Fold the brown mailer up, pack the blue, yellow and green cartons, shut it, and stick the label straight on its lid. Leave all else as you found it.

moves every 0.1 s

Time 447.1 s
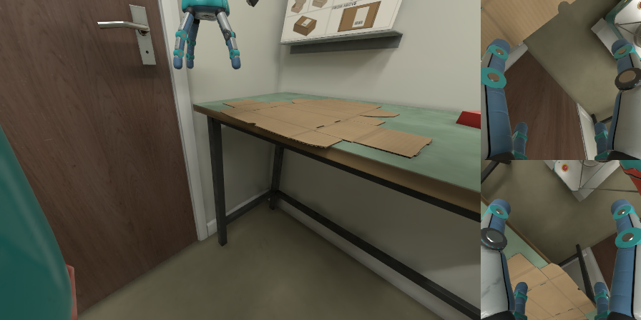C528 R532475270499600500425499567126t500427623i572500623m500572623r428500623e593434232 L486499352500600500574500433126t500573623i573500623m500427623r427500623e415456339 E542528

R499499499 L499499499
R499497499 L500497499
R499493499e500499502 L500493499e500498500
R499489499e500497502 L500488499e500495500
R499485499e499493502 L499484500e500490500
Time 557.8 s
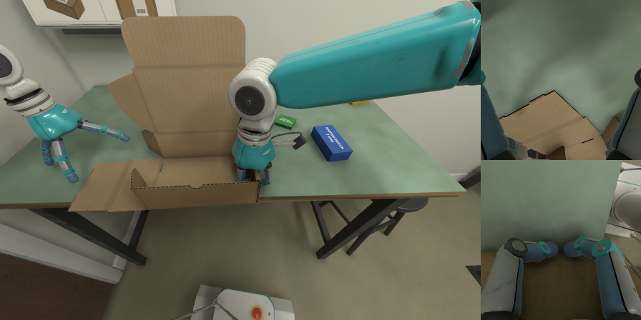C548 R508582311501600499434500425011t500486620i514500619m500511617r489500617e567501281 L409579325518598500473505596126t500595608i593500610m500407610r406500609e368493269 E508548

R501510499 L498501516500501500500i504500497
L499500509500501500500
hold
hold
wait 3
L499500501
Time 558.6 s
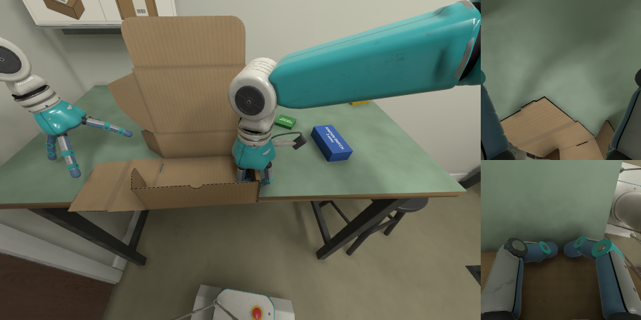C548 R508582311501600499434500425011t500486620i514500619m500511617r489500617e567501281 L409580329518598500474504597126t500597606i596500608m500402607r403500607e370494271 E508548

L499501502
hold
hold
hold
L505500508500500502500t500502499i503500498m500499498r498500498
R501511499 L511500515500500504500m500498498r497500498
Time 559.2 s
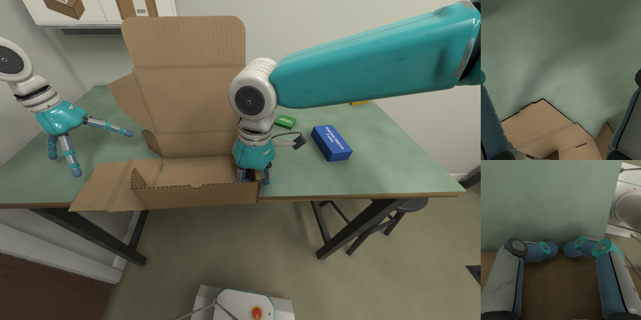C548 R508582311501600499434500425011t500486620i514500619m500511617r489500617e567501281 L409580330517599500474504597126t500597606i597500608m500402607r403500607e371495273 E508548

L519501513499499505500t500502499
R501512499 L523503504499499504500t500501499
R501513499 L518503489500497503500
L510503477500495501500
L502501469499495501500
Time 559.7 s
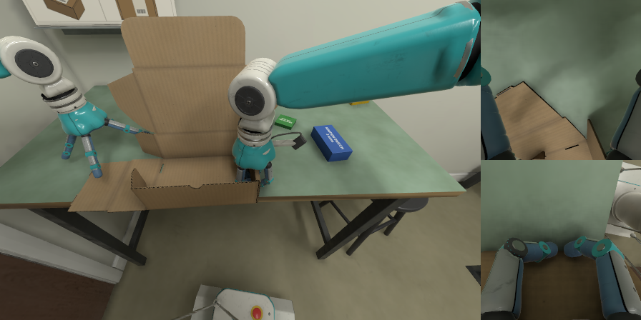C548 R508582311501600499434500425011t500486620i514500619m500511617r489500617e567501281 L418581331510599500470503595126t500599605i599500605m500400605r400500605e374497275 E508548

L497498468499496502500
L499496469499500503500e486489488
L506495471499505503500
L516497477500507502500r501500500
L525500484500507501500r501500500
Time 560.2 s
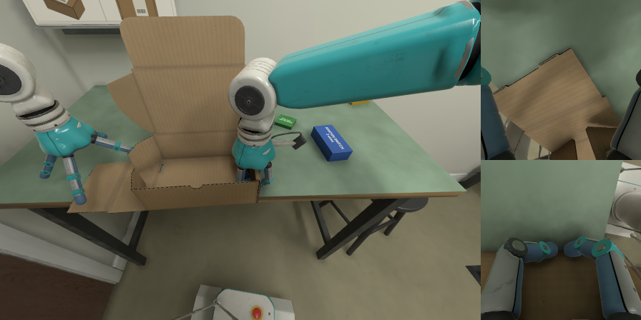C548 R508582311501600499434500425011t500486619i514500619m500511617r489500617e567501281 L421579313506600500471501596126t500599605i599500605m500400605r401500606e369493270 E508548

L530503490499504501500r500500499
L530504497499500501500r498500497
L526504504500497500500r496500494
L521504508500496500500r495500493
L516503508499497500500r495500492
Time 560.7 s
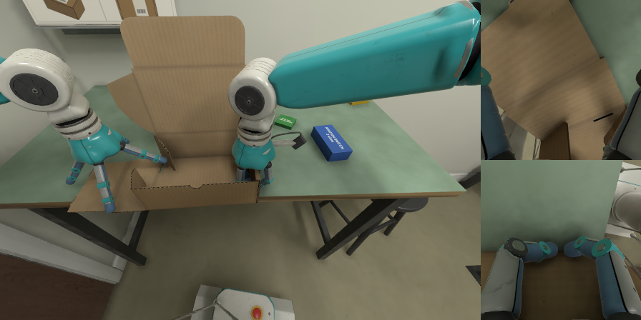C548 R508582311501600499434500425011t500486619i514500619m500511617r489500617e567501281 L436581311505600500471502596126t500599605i599500605m500400605r404500609e376500275 E508548

L509502507500498500500r493500490
L498497502500500500500r492500489
L486492496500503500500r492500487
L475486494500504500500r492500488
L470482496500504499500t500501499i501500499m500499499r493500489
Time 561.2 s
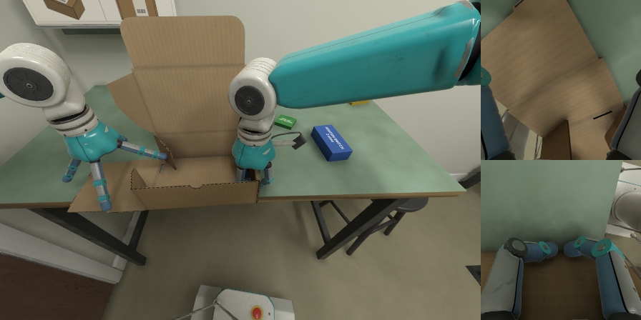C548 R508582311501600499434500425011t500486619i514500619m500511617r489500617e567501281 L432578311505600500473502596126t500599605i599500605m500400605r398500602e373497273 E508548

L473482500500503498500r495500491
L478485503500502497500t500504497i504500496m500497496r498500497
L486491506500501495500m500497497r501500501
L493497507500501493500t500504496i504500495m500496495r499500500
L503501508500502491500t500502497r499500499
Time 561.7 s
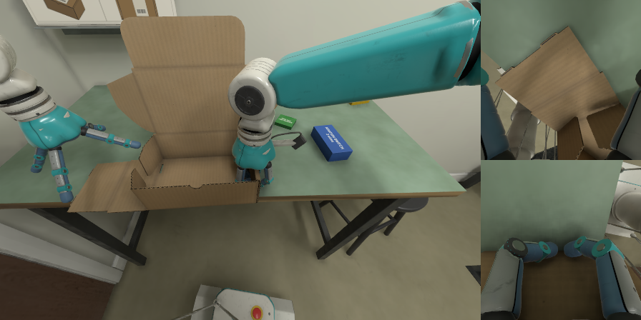C548 R508582311501600499434500425011t500486619i514500619m500511617r489500617e567501281 L422572312513599500477503597126t500603602i602500603m500398602r397500602e366489268 E508548

L513502509501502491500t500502498i503500496r497500497
L524505509501502493500t500501498m500498497
L531508508501502495500
L529508505
L521507503
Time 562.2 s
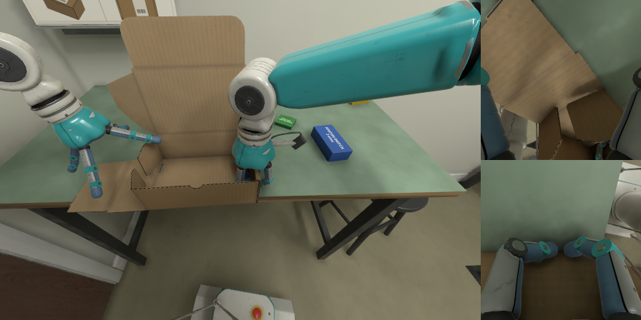C548 R508582311501600499434500424011t500486619i514500619m500511617r489500617e567501281 L435575316524597501481504598126t500603602i602500603m500398603r396500600e371496271 E508548

L510504502
hold
L500500501
hold
L501501501
L503505501499500501500e504501504
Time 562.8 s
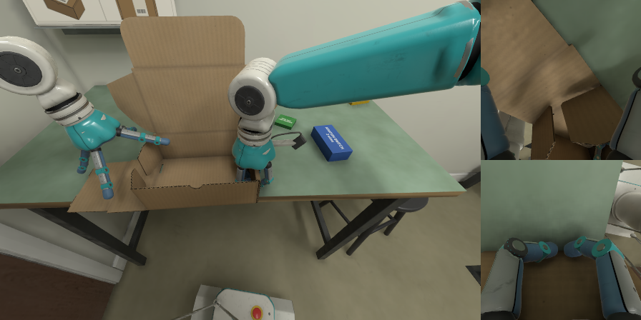C548 R508582311501600499434500425011t500486619i514500619m500511617r489500617e567501281 L438576316524597501480504598126t500602602i602500603m500398603r396500600e373497273 E508548

L505509500499500502500
L504511499500500503500
L503511498500500503500
L502510498500500502500
R501511499 L500509498500500502500
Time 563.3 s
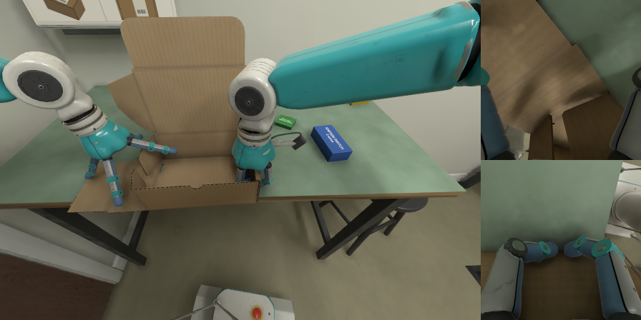C548 R508583311501600499434500425011t500486619i514500619m500511617r489500617e567501281 L440581315520598501481503598126t500602602i602500603m500398603r396500600e376501274 E508548

R501509499 L500508498499500502500
R501506499 L500506499
R501505499 L500503500500499501500i503500496
R501503499 Li503500496r498500498
L499501499
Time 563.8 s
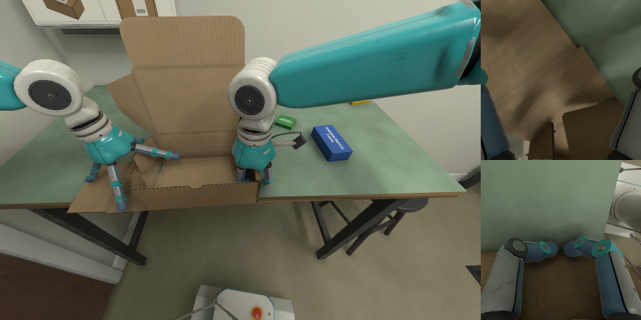C548 R508582310501600499434500425012t500486620i514500619m500511618r489500618e567501281 L440584314517599500480503598126t500602602i603500601m500398603r396500601e377502274 E508548

Li504500495r498500497
R501505499 Lr497500496
R501507499
R501509499 Li503500496r498500498
R501511499 Li504500495
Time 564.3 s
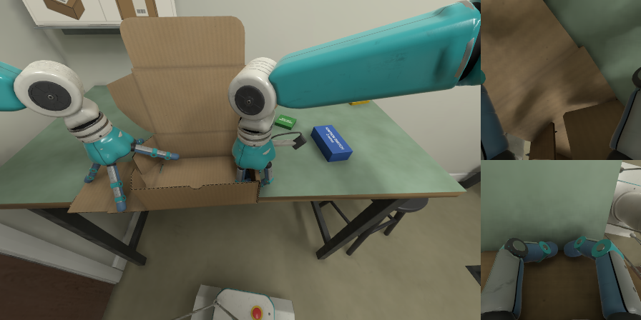C548 R508582311501600499434500425011t500486620i514500619m500511618r489500618e567501281 L440584314517599500480503598126t500602602i604500600m500398603r396500600e377502274 E508548

R501512499
R501513499e495504498 Lr498500498
R501514499 Li504500494
L500500501500500499500
Li504500494
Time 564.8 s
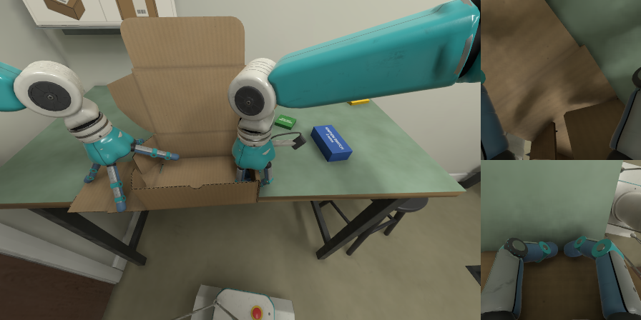C548 R508583311501600499434500425011t500486620i514500619m500511617r489500617e566500282 L440584314517599501480503598126t500602602i605500599m500398603r396500600e377502275 E508548

hold
L499499501
R501513499 L499493500i504500494
L498486498
L493479493499498501500i501500498
R501512499 L486476486499494502500i501500499
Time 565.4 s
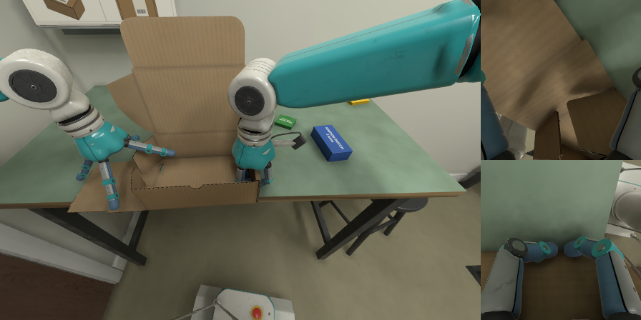C548 R508582311501600499434500425011t500486620i514500619m500511617r489500617e566500282 L439579312517599501479503598126t500602602i605500599m500398603r396500600e374499273 E508548

L476480477498489505500
L470487470497485507500i501500499
L470494463497483507500
L474500459498483507500
L480505456498484506500
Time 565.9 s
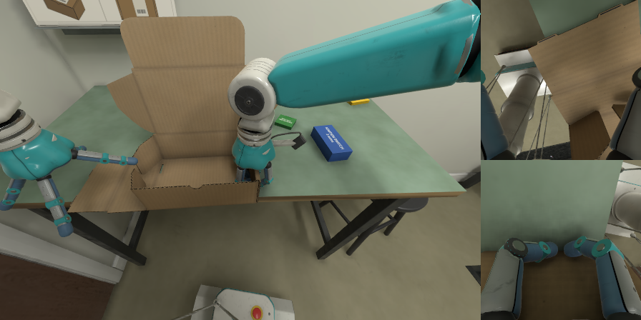C548 R508582311501600499434500425011t500486620i514500619m500511617r489500617e566500282 L425572296506600500455503589126t500602602i604500601m500398603r396500600e363490262 E508548

L487510454499484505500
L494515453499484504500e494507480
L501519455499485502500
L504523459500487500500
L504526464500489500500
